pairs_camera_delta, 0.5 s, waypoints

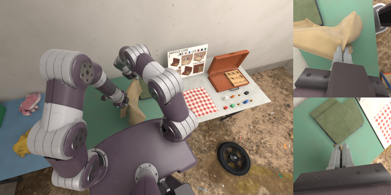R -80 -150 884, 34 24 91, 93 5 -36, 8. L -135 43 759, 16 34 93, -19 93 -30, 6. Base. Camera 1024, 0 -46 -89

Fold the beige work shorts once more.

R: position x=+0 y=+3 z=+3 rotation rx=-0.1 ry=+0.2 rz=-0.6 grip=-1 | L: position x=+2 y=+4 z=+2 rotation rx=+0.3 ry=-0.1 rz=-0.8 grip=-1 | base forward=+0 left=+0 turn_left=+0.0
